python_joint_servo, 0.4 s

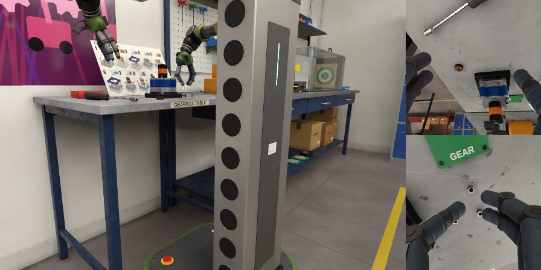R joints 10 -6 95 34 -85 88, 442 -241 920, 5 -12 -99, -21 -97 11, 18, tips 0 -18 145, 12 17 147, -12 17 146. L joints 12 -16 116 35 -72 158, 400 182 1012, -10 -36 -93, 97 -26 0, 96, tips 0 57 145, 12 -56 147, -12 -56 147. Torso joints 827. Base. Camera -521 670 918, 66 -72 -20, -73 -68 1
right.servo_j([0.183, -0.101, 1.657, 0.591, -1.487, 1.542])
right.gripper.move(0.018)
right.move_thumb(0.000, -0.018, 0.145)
right.move_index(0.012, 0.017, 0.147)
right.move_middle(-0.012, 0.017, 0.146)
left.servo_j([0.218, -0.273, 2.016, 0.619, -1.254, 2.756])
left.gripper.move(0.096)
left.move_thumb(0.000, 0.057, 0.145)
left.move_index(0.012, -0.056, 0.147)
left.move_middle(-0.012, -0.056, 0.147)
torso.move(0.827)
base.move(0.000, 0.000, 0.000)

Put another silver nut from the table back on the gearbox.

right.servo_j([0.182, -0.093, 1.565, 0.593, -1.413, 1.493])
right.move_index(0.012, 0.018, 0.147)
left.servo_j([0.218, -0.275, 2.018, 0.619, -1.254, 2.755])
left.move_index(0.012, -0.056, 0.146)
left.move_middle(-0.012, -0.056, 0.146)
